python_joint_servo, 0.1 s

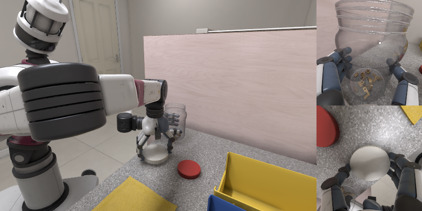R joints 131 43 66 110 -76 -77 -118, 552 -194 29, 0 0 -100, -100 0 0, 91, tips 0 -53 146, 23 52 148, 0 56 147, -23 50 147. L joints 83 14 88 108 -21 83 -1, 670 -66 57, 98 -19 -7, -19 -98 0, 85, tips 0 52 145, 23 -50 146, 0 -50 146, -23 -51 146. Torso joints 120. Camera 470 -699 404, 17 92 -35, 98 -19 -1
right.servo_j([2.293, 0.746, 1.143, 1.921, -1.327, -1.349, -2.058])
right.gripper.move(0.091)
right.move_thumb(0.000, -0.053, 0.146)
right.move_index(0.023, 0.052, 0.148)
right.move_middle(0.000, 0.056, 0.147)
right.move_ring(-0.023, 0.050, 0.147)
left.servo_j([1.446, 0.251, 1.543, 1.884, -0.369, 1.446, -0.013])
left.gripper.move(0.085)
left.move_thumb(0.000, 0.052, 0.145)
left.move_index(0.023, -0.050, 0.146)
left.move_middle(0.000, -0.050, 0.146)
left.move_ring(-0.023, -0.051, 0.146)
torso.move(0.120)

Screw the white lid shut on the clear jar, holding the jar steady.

right.servo_j([2.345, 0.724, 1.172, 1.885, -1.261, -1.401, -2.113])
right.gripper.move(0.077)
right.move_thumb(0.000, -0.026, 0.144)
right.move_index(0.023, 0.039, 0.148)
right.move_middle(0.000, 0.034, 0.147)
right.move_ring(-0.023, 0.039, 0.147)
left.servo_j([1.445, 0.251, 1.543, 1.884, -0.370, 1.445, -0.012])
left.gripper.move(0.070)
left.move_thumb(0.000, 0.022, 0.142)
left.move_index(0.023, -0.032, 0.146)
left.move_middle(0.000, -0.032, 0.146)
left.move_ring(-0.023, -0.032, 0.146)
